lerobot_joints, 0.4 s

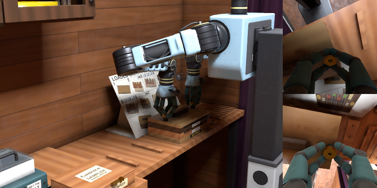R joints 65 57 -92 129 65 -81 155, 332 -169 111, 0 0 -100, 17 -99 0, 19, tips 18 -18 131, 19 18 131, -19 18 131, -19 -18 131. L joints 72 34 -99 120 -113 82 156, 334 66 109, 0 0 -100, 39 92 0, 0, tips 20 5 128, 19 -5 130, -19 -4 129, -19 7 129. Torso joints 863. Base. Camera -542 1417 617, 58 -78 -25, -80 -60 -1
{"right_j1.pos": 65.3, "right_j2.pos": 56.6, "right_j3.pos": -92.5, "right_j4.pos": 129.4, "right_j5.pos": 64.5, "right_j6.pos": -81.5, "right_j7.pos": 155.5, "right_grip.pos": 17, "right_thumb_x.pos": 18.4, "right_thumb_y.pos": -18.0, "right_thumb_z.pos": 131.3, "right_index_x.pos": 18.6, "right_index_y.pos": 17.6, "right_index_z.pos": 131.0, "right_middle_x.pos": -18.6, "right_middle_y.pos": 17.6, "right_middle_z.pos": 131.1, "right_ring_x.pos": -18.6, "right_ring_y.pos": -17.6, "right_ring_z.pos": 131.1, "left_j1.pos": 71.9, "left_j2.pos": 33.8, "left_j3.pos": -99.0, "left_j4.pos": 120.2, "left_j5.pos": -113.1, "left_j6.pos": 81.7, "left_j7.pos": 156.4, "left_grip.pos": 0, "left_thumb_x.pos": 19.6, "left_thumb_y.pos": 5.4, "left_thumb_z.pos": 128.0, "left_index_x.pos": 18.6, "left_index_y.pos": -5.2, "left_index_z.pos": 129.8, "left_middle_x.pos": -18.6, "left_middle_y.pos": -4.1, "left_middle_z.pos": 128.8, "left_ring_x.pos": -18.6, "left_ring_y.pos": 7.0, "left_ring_z.pos": 129.2, "t1.pos": 863.1, "forward.pos": 0.0, "left.pos": 0.0, "turn_left.pos": 0.0}

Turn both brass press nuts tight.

{"right_j1.pos": 69.9, "right_j2.pos": 56.2, "right_j3.pos": -97.5, "right_j4.pos": 129.6, "right_j5.pos": 65.4, "right_j6.pos": -79.2, "right_j7.pos": 99.6, "right_grip.pos": 17, "right_thumb_x.pos": 18.5, "right_thumb_y.pos": -17.8, "right_thumb_z.pos": 131.2, "right_index_x.pos": 18.6, "right_index_y.pos": 17.3, "right_index_z.pos": 131.1, "right_middle_x.pos": -18.6, "right_middle_y.pos": 17.5, "right_middle_z.pos": 131.1, "right_ring_x.pos": -18.6, "right_ring_y.pos": -17.4, "right_ring_z.pos": 131.1, "left_j1.pos": 78.2, "left_j2.pos": 33.0, "left_j3.pos": -105.0, "left_j4.pos": 120.3, "left_j5.pos": -109.9, "left_j6.pos": 77.0, "left_j7.pos": 100.6, "left_grip.pos": 0, "left_thumb_x.pos": 18.4, "left_thumb_y.pos": -17.0, "left_thumb_z.pos": 113.2, "left_index_x.pos": 18.6, "left_index_y.pos": 31.7, "left_index_z.pos": 97.8, "left_middle_x.pos": -18.6, "left_middle_y.pos": 30.9, "left_middle_z.pos": 99.1, "left_ring_x.pos": -18.6, "left_ring_y.pos": -28.8, "left_ring_z.pos": 100.2, "t1.pos": 864.0, "forward.pos": 0.0, "left.pos": 0.1, "turn_left.pos": 0.0}
